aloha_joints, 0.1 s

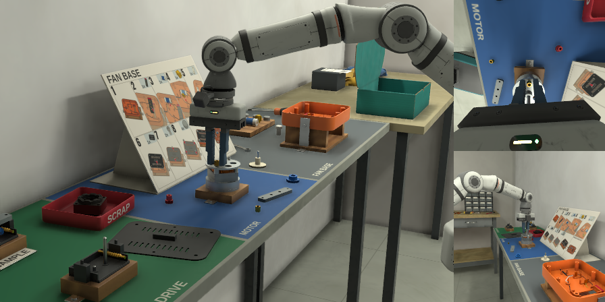R joints -44 47 58 0 75 110, 554 476 90, 0 0 -100, 91 41 0, 16. Torso joints 362. Camera -414 1533 498, 64 -72 -26, -74 -67 2
[-0.766, 0.825, 1.016, 0.004, 1.301, 1.912, 0.14, 0.362]

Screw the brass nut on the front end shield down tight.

[-0.768, 0.825, 1.017, 0.003, 1.302, 1.407, 0.14, 0.362]
